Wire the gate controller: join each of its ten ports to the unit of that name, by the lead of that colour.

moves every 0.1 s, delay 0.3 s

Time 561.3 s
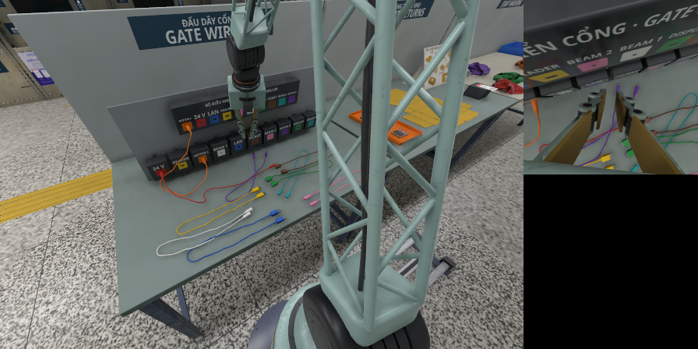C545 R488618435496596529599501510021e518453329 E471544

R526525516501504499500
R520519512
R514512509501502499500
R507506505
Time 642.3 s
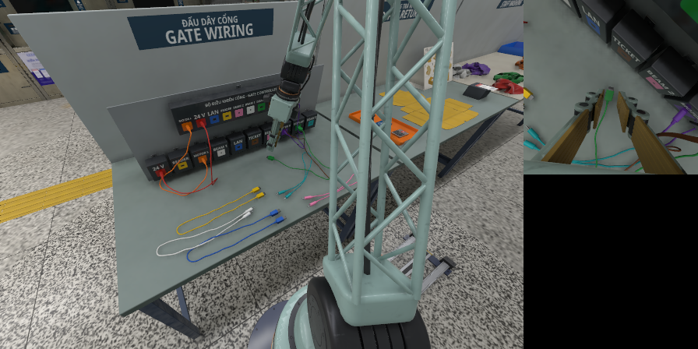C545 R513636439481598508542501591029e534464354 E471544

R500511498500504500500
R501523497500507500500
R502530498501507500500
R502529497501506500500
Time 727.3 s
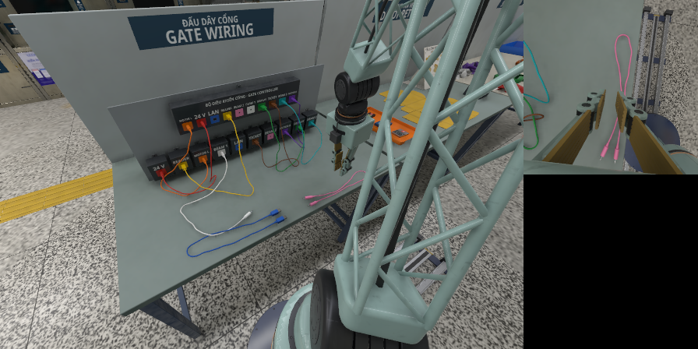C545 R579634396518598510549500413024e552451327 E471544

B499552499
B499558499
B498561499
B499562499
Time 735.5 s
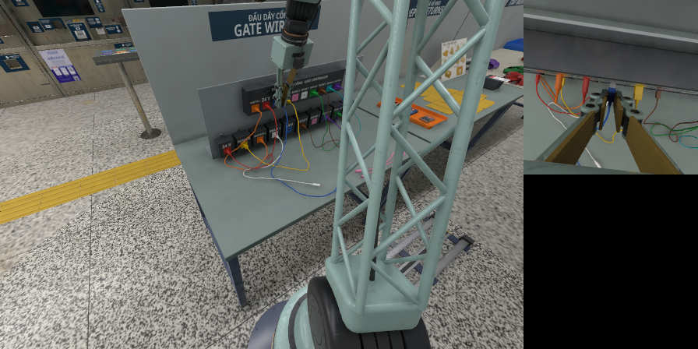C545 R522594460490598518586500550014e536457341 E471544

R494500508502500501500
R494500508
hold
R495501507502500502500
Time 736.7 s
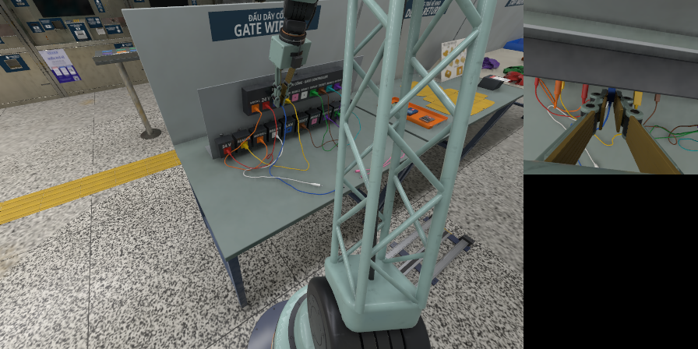C545 R521594462490598519586499550015e535458342 E471544

R503491495
R506481490500502500497
R512479479500511500500
R517485470499519500500
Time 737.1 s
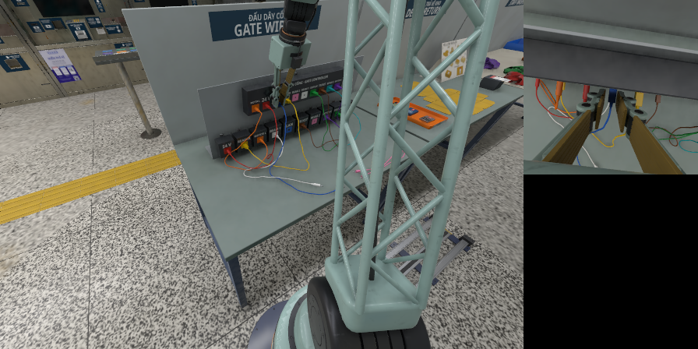C545 R520594462489597519586500550024e536457341 E471544

R520493465499525500500
R520502466499528500500
R519509467499529499500
R519512468499529499500
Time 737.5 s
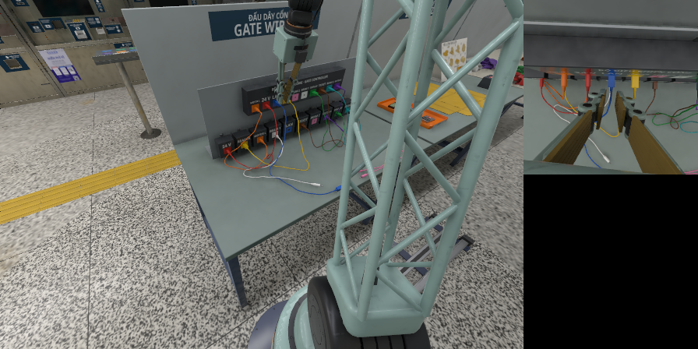C545 R525587454491597521593500537021e537452330 E471544

R519515468498529499500
R519517468498529499500
R518518469498529499500
R517520470498529499500
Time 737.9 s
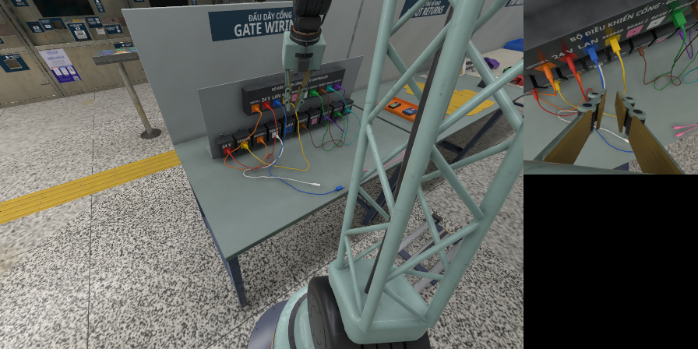C545 R533590439500597524600501494021e538447318 E471544

R517521470498529499500
R517522471498529499500
R516523472499529499500
R515525474499529500500
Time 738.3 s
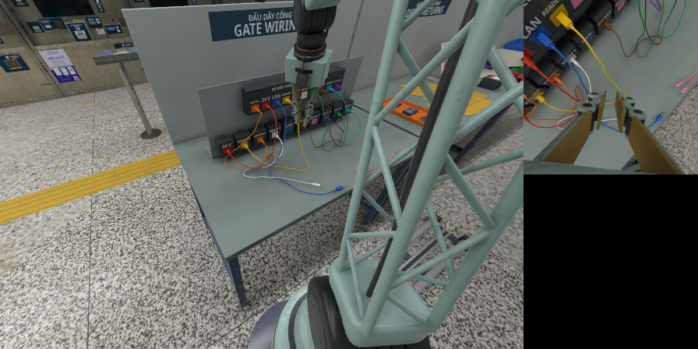C545 R541598425510597520588501452021e538446313 E471544

R514526474498529500500
R514528475498529500500
R513530478498529499500
R513531479499529499500
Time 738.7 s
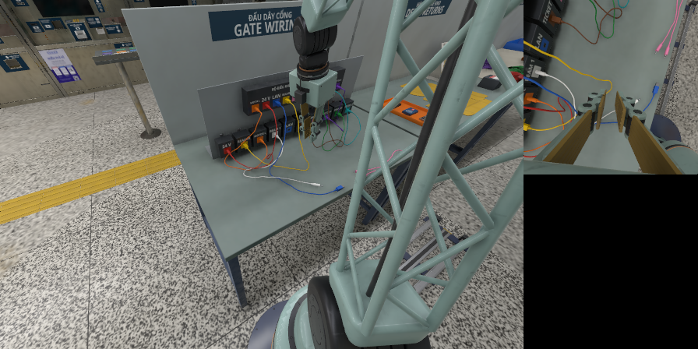C545 R548608413517598514559502419021e538446314 E471544

R511532480499528500500
R510531481499527500500
R509528484499524500500
R508523487500519500500
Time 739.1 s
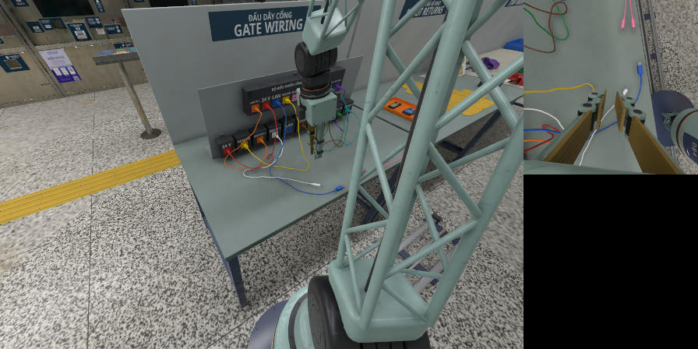C545 R554621403521598504518501402021e539449322 E471544

R506515490500514500500
R503510493500509500500
R501505496500505500500
hold
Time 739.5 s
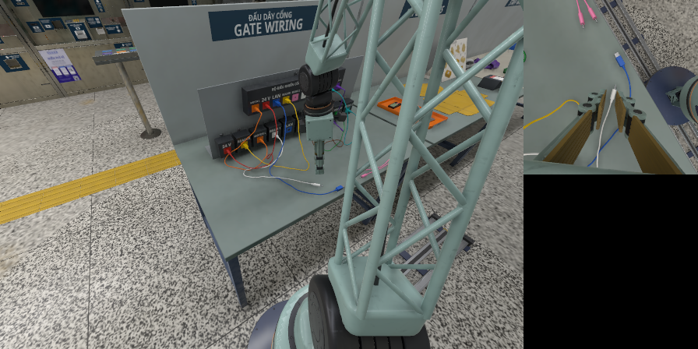C545 R558633396520598497482500402021e541453332 E471544

hold
hold
R499512501
R497523502
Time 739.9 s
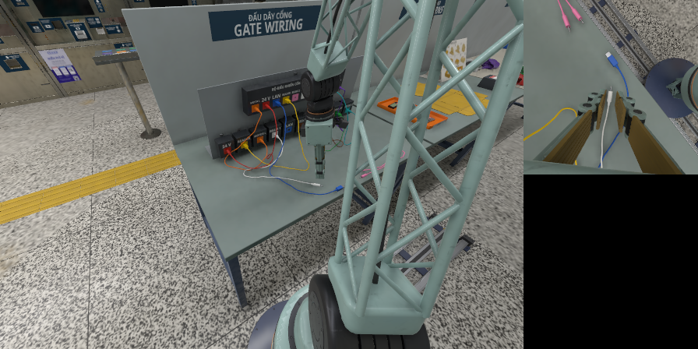C545 R559636394520598495473501404021e541454334 E471544

R496529503
R496527501500501500500
R497522501
R498515500500500500500
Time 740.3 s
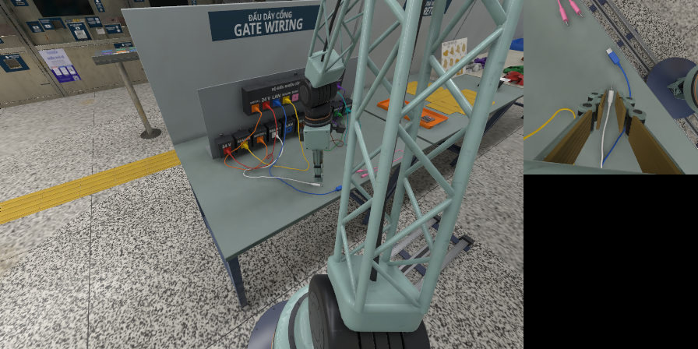C545 R558643394520598494473500404021e541456339 E471544

R499507499
hold
R500500500
R500501500500500500479
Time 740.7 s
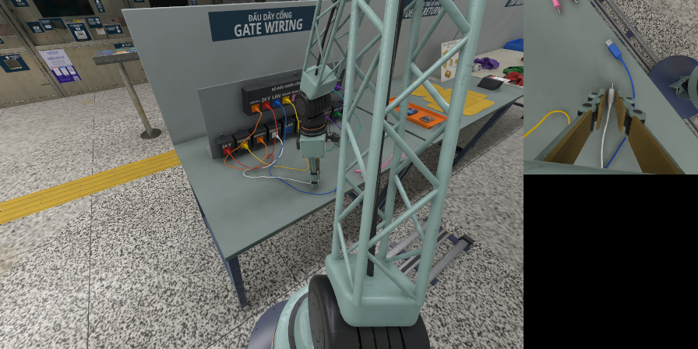C545 R557651394520598494472500404021e540461349 E471544

hold
hold
hold
hold
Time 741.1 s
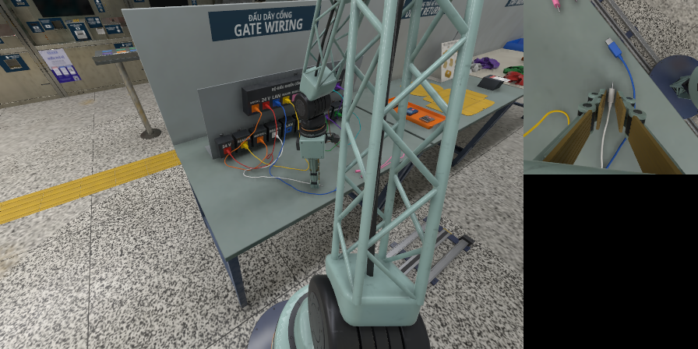C545 R557651395520598494472500404021e540462350 E471544

hold
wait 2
R500489500
R500475500500498500500
R500461499500491500500
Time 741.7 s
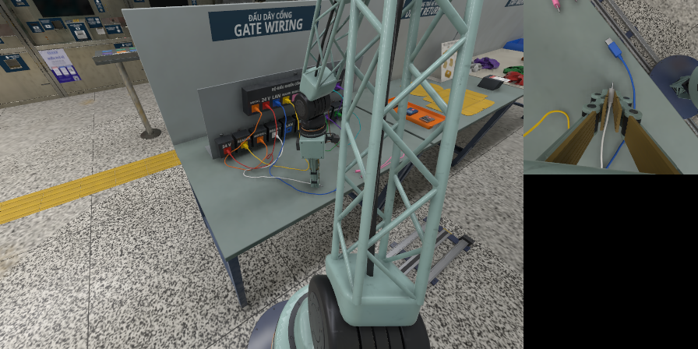C545 R557652394520598494472500404010e540462350 E471544

R500454501500484500500
R500453504500477500500
R501458509499473500500
R502462516499472500500
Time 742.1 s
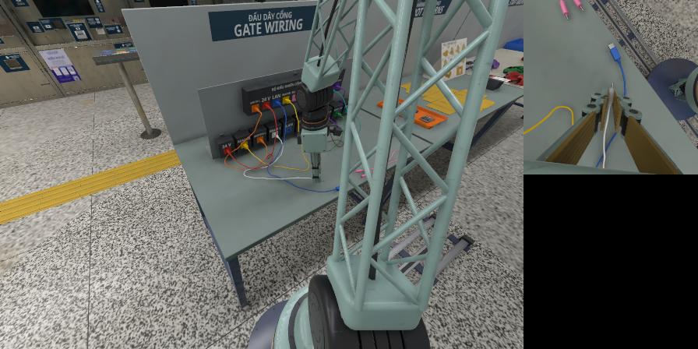C545 R557642394521598496478500402010e540456340 E471544

R503464521499471500500
R503465525500471499500
R503467527500471499500
R503467530501471500500
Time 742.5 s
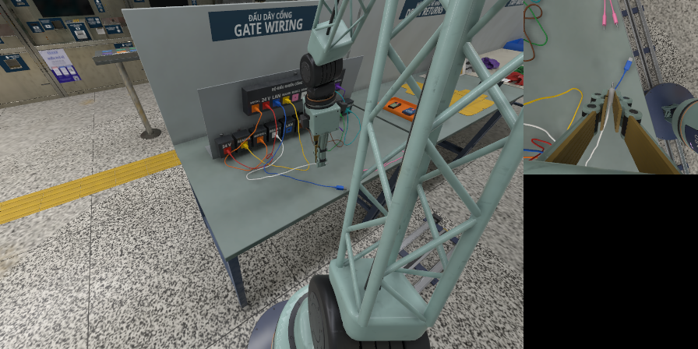C545 R557623398520598504516500401010e540448321 E471544

R504469532501471500500
R504469533501471500500
R503471533501471500500
R504473534501471500500
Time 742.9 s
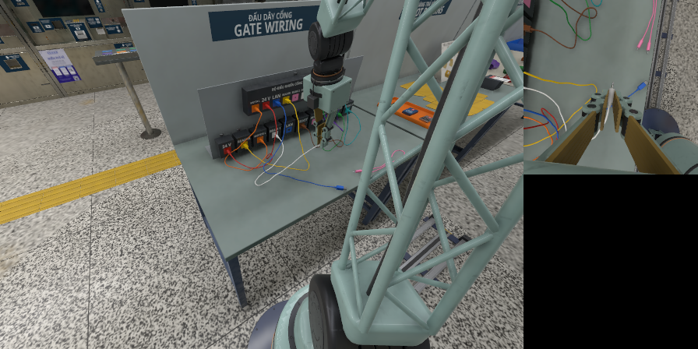C545 R559608410517598511557499418010e542446313 E471544

R504476535501471500500
R504481537501471500500
R504485538501471500500
R504490540502471500500
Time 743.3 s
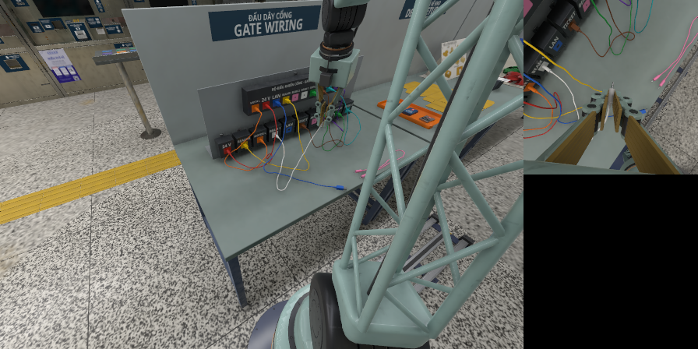C545 R560594424510598517587500451010e544445312 E471544

R505493542502471500500
R505497544502471500500
R504501545501471500500
R503505547501472500500
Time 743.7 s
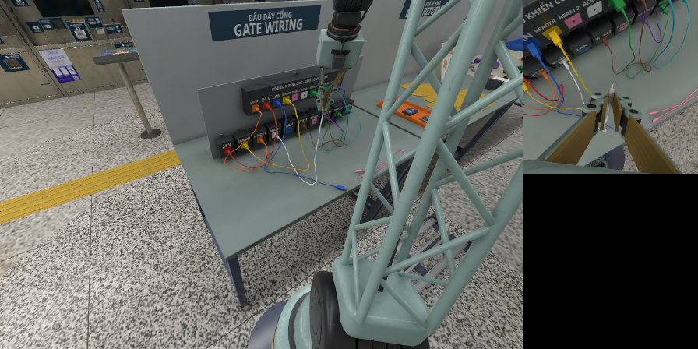C545 R562587440502598519600500493010e547448321 E471544

R500509548502475501500
R493516543502484501500
R488520534502493500500
R487517524
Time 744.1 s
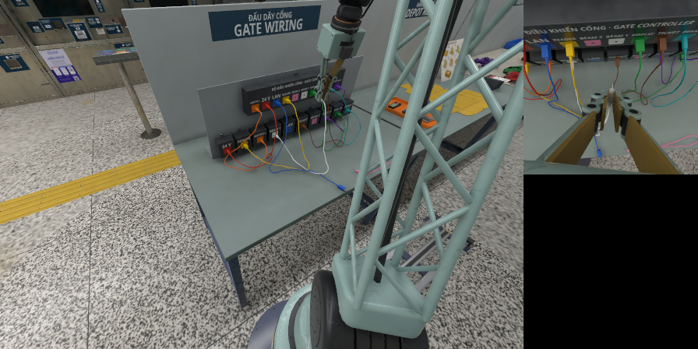C545 R564586460493598517593500536010e552456338 E471544

R490510516503500500500
R495504508
R498501502
hold
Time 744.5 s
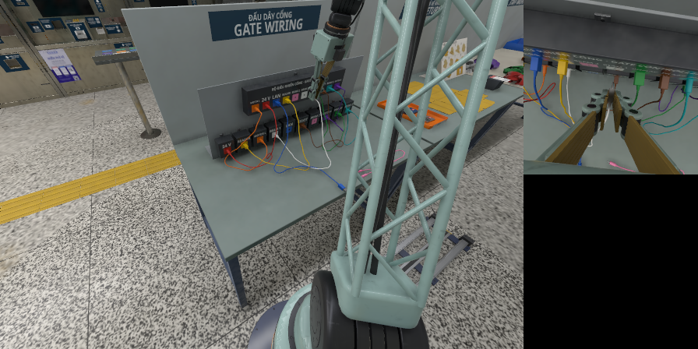C545 R560593475490598516586500551010e553465354 E471544

R500500500500500500500
R500500500
R498500502499499500500
R497500504
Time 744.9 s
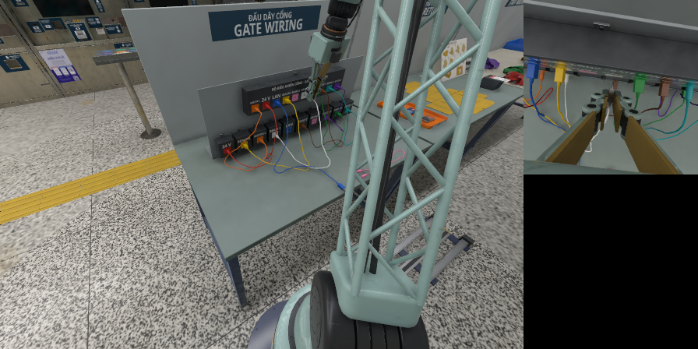C545 R559594477490598518586500551010e553465354 E471544

R497501506
R497501505
R496501505
R496500506501500500500
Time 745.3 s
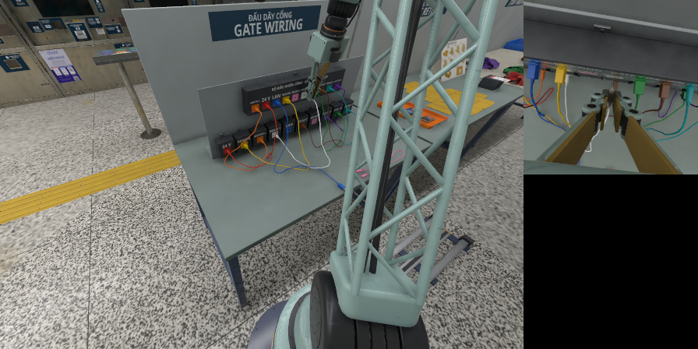C545 R558594478489598517586500551010e552466355 E471544

R496499506
R495500507
R495500507502499501500
R494500507
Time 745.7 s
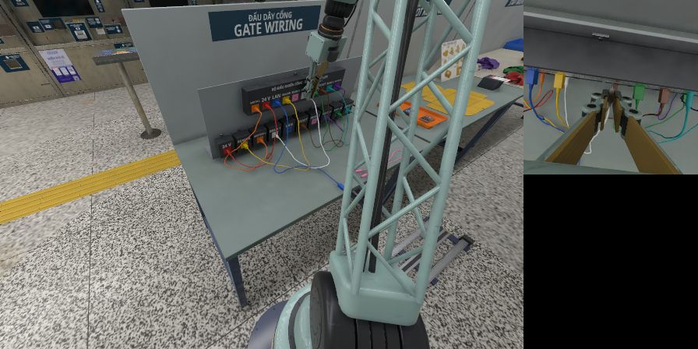C545 R557594480490598517586500551011e552467357 E471544

R493500508
R492500509
hold
hold
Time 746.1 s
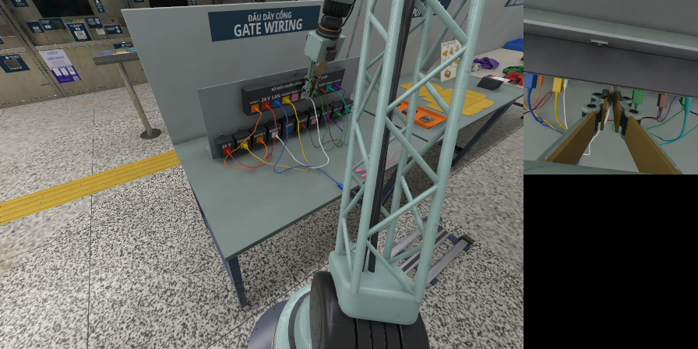C545 R556595482490598518586499552010e551468359 E471544

R496500503
R498500500502500502510
hold
hold
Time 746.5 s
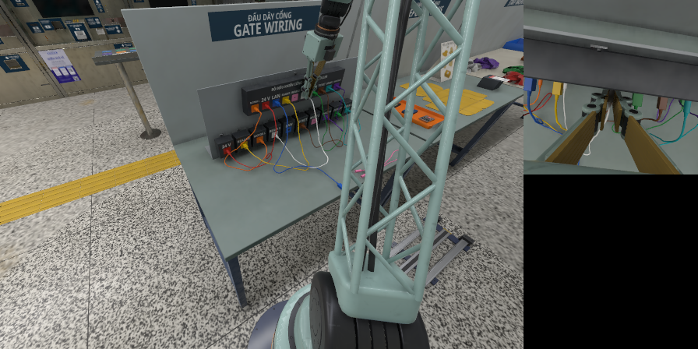C545 R555594483491598517586499551010e550468360 E471544

hold
R501498499
R503490495
R506483490500502500503
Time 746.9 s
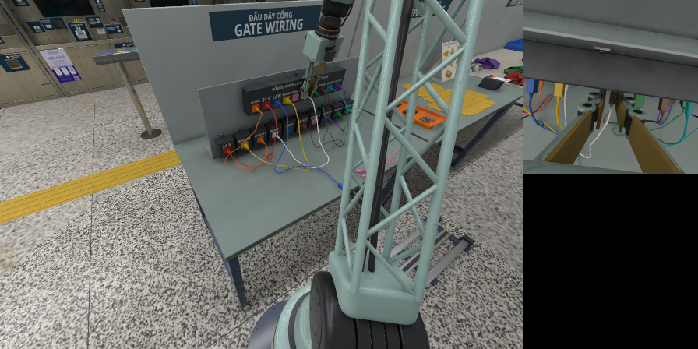C545 R555594483490598519586499551021e551468358 E471544

R509482480500510500500
R510489472500519501500
R511496469501525500500
R511504469500528500500
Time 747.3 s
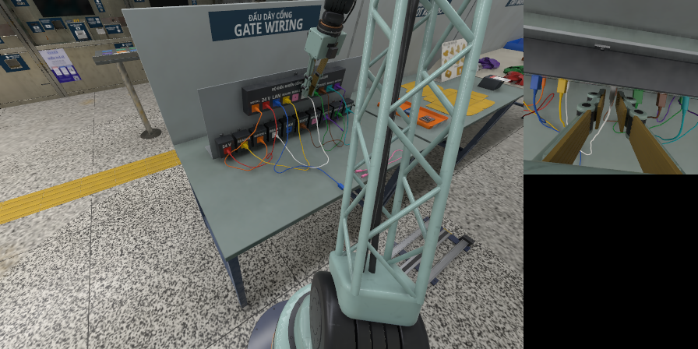C545 R556590481489597519586499550024e551466355 E471544

R509507469500528500500
R510507469499528499500
R509506469499528499500
R510507470499528499500
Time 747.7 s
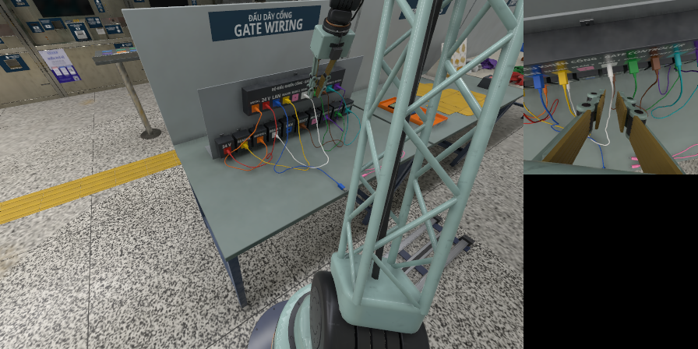C545 R561589468495597524598500517024e550458342 E471544

R510507469499528499500
R510508470499528499500
R510510471499528499500
R510511471499529499500
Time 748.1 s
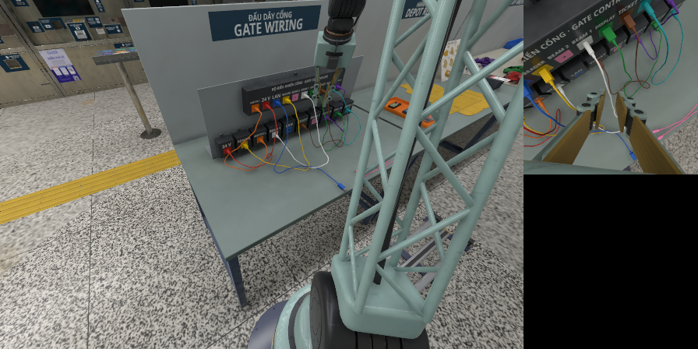C545 R565592455506597525597501475024e548453331 E471544

R509513472499529499500
R509514472499528499500
R509516473499528499500
R509517474498529499500
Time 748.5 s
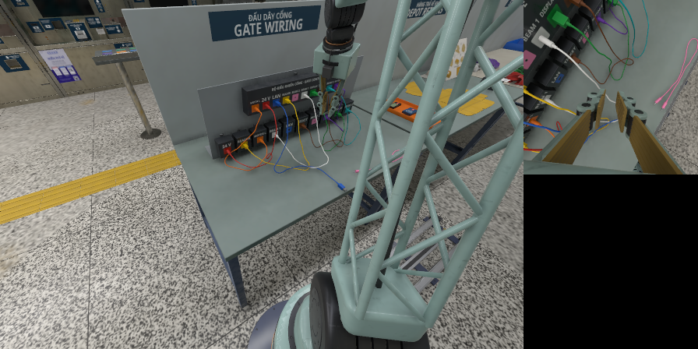C545 R569596442516597521577501436024e546450325 E471544

R508518475498529499500
R508520475499529499500
R508521475499528499500
R507521477499528499500
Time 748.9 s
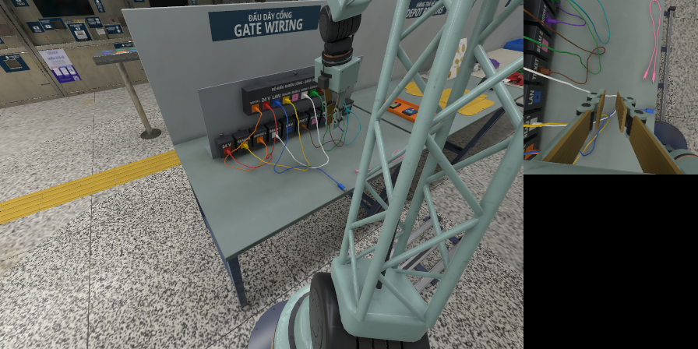C545 R573602430523596512544501410024e545450325 E471544

R507522476499528499500
R508522476499528500500
R508522476499529500500
R507521476499529499500
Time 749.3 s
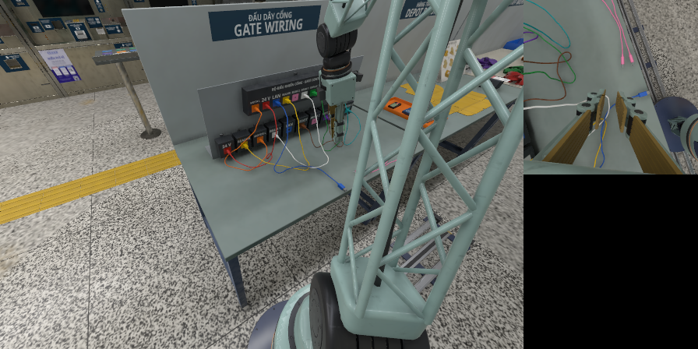C545 R576612419527596501502501400024e546452330 E471544

R507521476499528499500
R508521476499528500500
R507521477499527500500
R506521478499526500500
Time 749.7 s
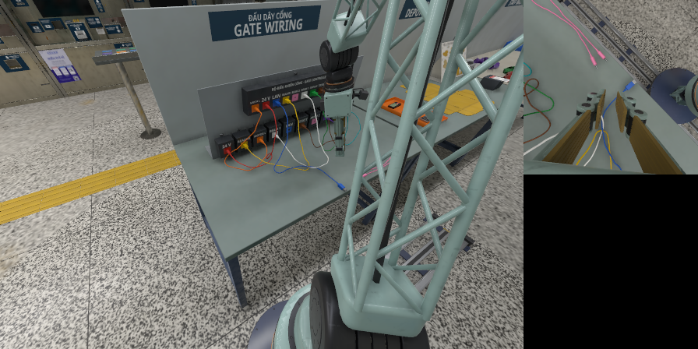C545 R579621408526596489459501409024e548455336 E471544

R506517481499523500500
R505514484499519500500
R503510488499513500500
R502507492499508499500
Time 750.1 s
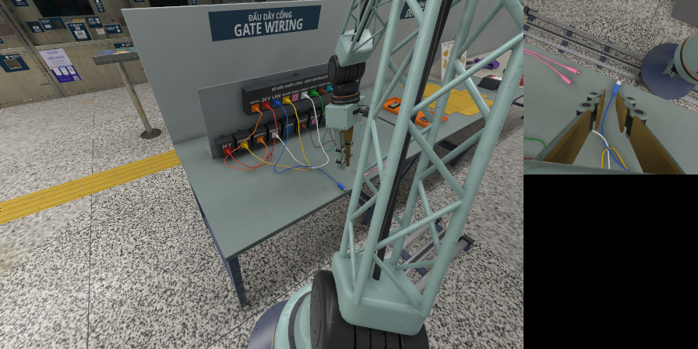C545 R583631398519596479426500433024e554458342 E471544

R501503496500504499500
R501501499500502500500
R500499500
hold
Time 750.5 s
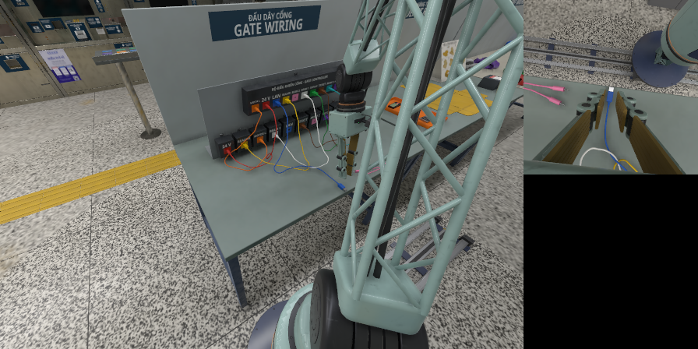C545 R584635392514596475413500451024e557460345 E471544

hold
hold
R500511501
R499522502
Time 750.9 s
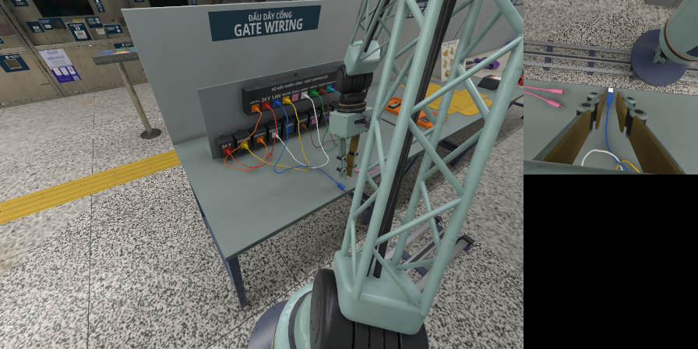C545 R584636392514596474412500453024e557460345 E471544

R499529503
R499528503
R499523503
R499516502
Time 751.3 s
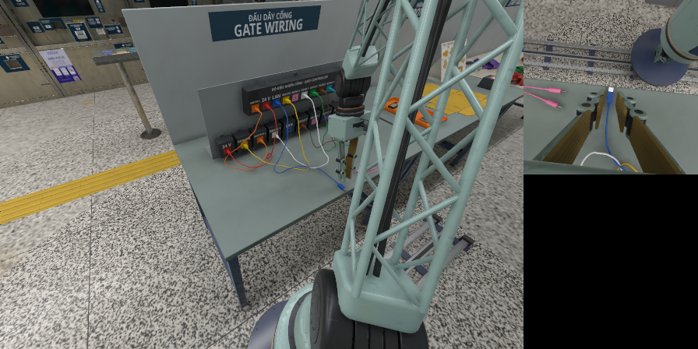C545 R584640392514596474412500453024e558462349 E471544

R499508500
hold
R500500500
hold
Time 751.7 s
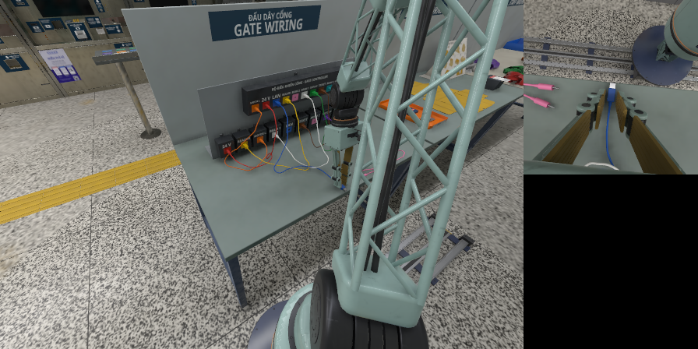C545 R584650394514595473412500453024e559468358 E471544

hold
R500500500500500500476
hold
hold
hold
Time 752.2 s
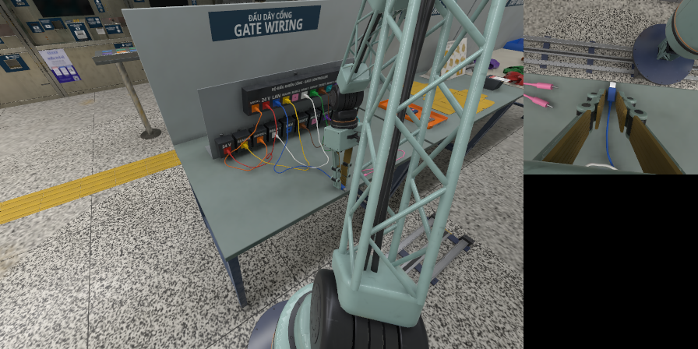C545 R584651394514596474412500453024e560468358 E471544

hold
hold
hold
hold
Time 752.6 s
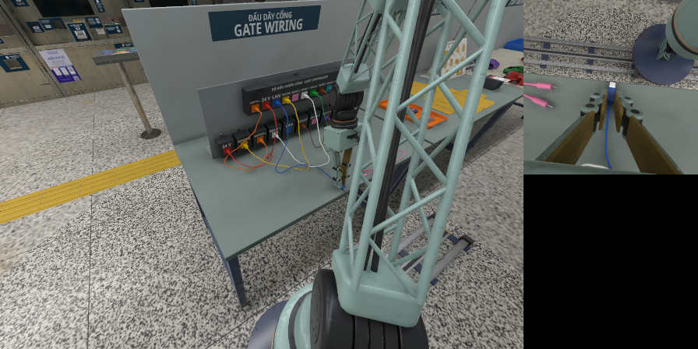C545 R584651394514596474412500453014e560468358 E471544

hold
R500489500
R499477501500498500500
R498466503500490500500
R497463507499481500500
R495464510499475500500
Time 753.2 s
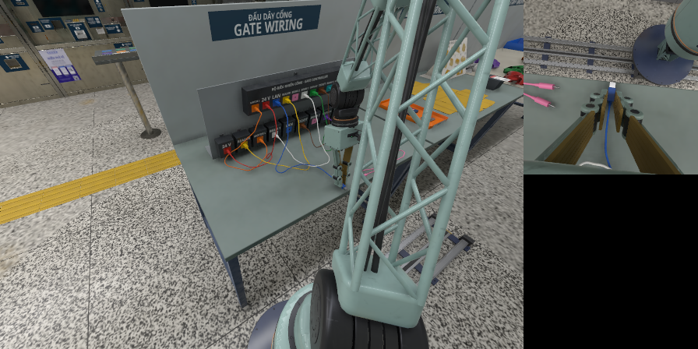C545 R584648394514596474412500452014e559467356 E471544

R494470512499473499500
R495474512500472499500
R495475512500471500500
R495475512500471500500
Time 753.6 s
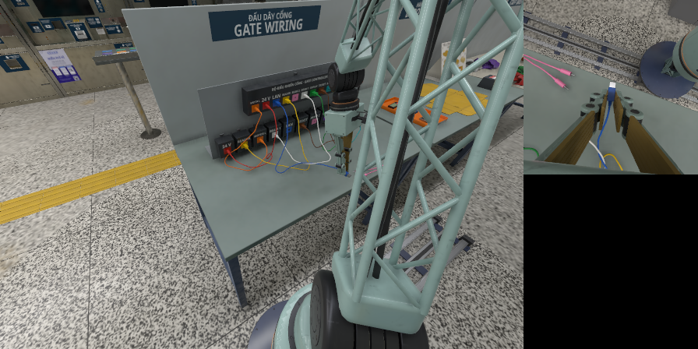C545 R582633397521596480430500428014e554459344 E471544

R493476513500472500500
R493476513500472500500
R493477514500471500500
R493479515500471500500
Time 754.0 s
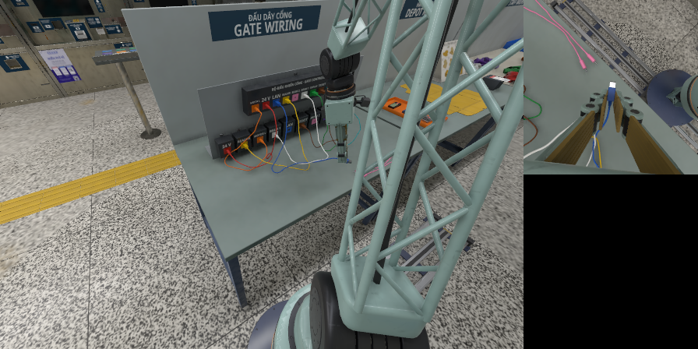C545 R580622402528596490467500405014e548453334 E471544

R493481517500472500500
R492482517501472501500
R491482518501472501500
R490483519501471501500
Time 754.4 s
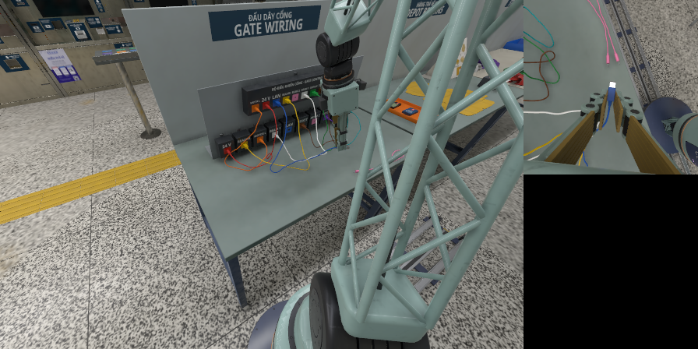C545 R576612409530595502511499401014e545449323 E471544

R490485521500471501500
R490486520500472500500
R489488522501472500500
R489489522501472501500
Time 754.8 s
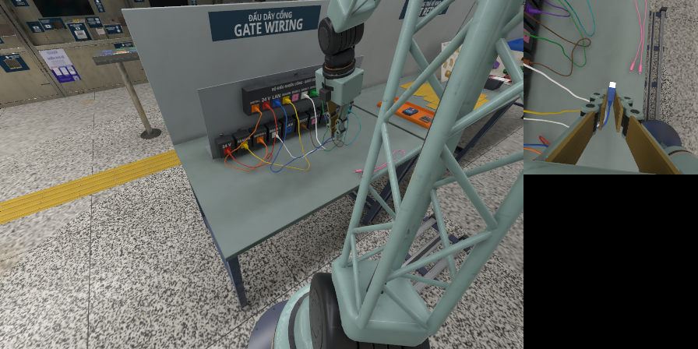C545 R572604417525596515552499415014e544447316 E471544

R489490523501472501500
R489491522501473501500
R488491522501473501500
R488491522500473501500
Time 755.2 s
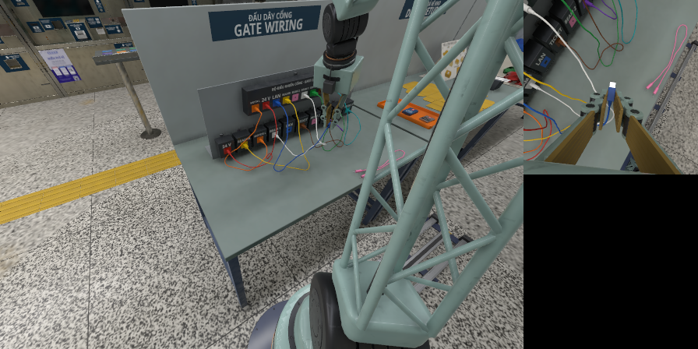C545 R568599426517596523583499444014e544446314 E471544

R489491523501474501500
R489492523501474501500
R489492522501473501500
R488493523501472501500
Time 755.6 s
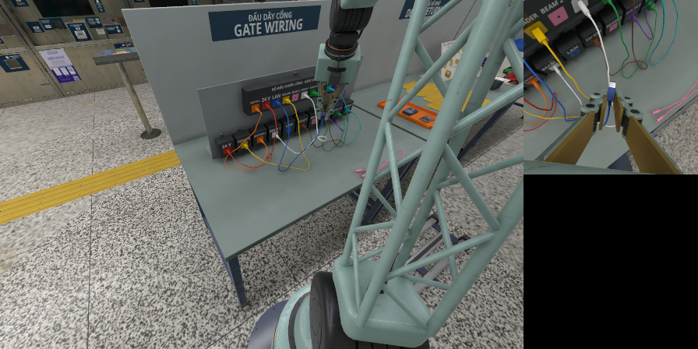C545 R562595436506596528598499481014e546447316 E471544

R487497525500472501500
R485507527500473501500
R485523528501476501500
R486540526502483501500
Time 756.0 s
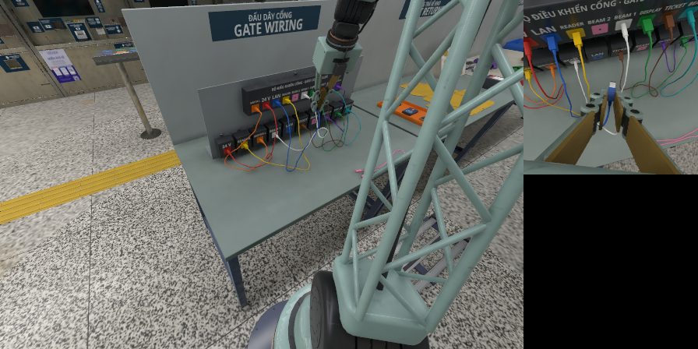C545 R557591446494596528597499522014e548449322 E471544

R488553520
R489558516
R489559513
R489555512
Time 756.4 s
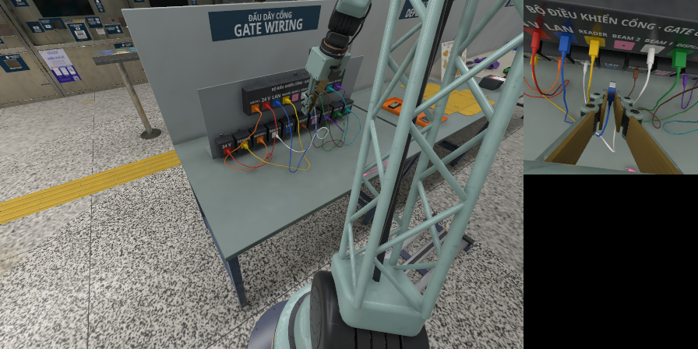C545 R551604458485596524586501551014e550456338 E471544

R490547510
R492535509
R493524509
R494513506
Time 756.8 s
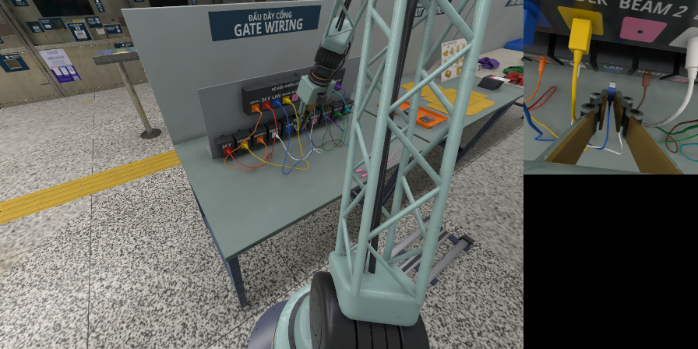C545 R547628464485596524586500551014e550466355 E471544

R497505503
hold
hold
hold
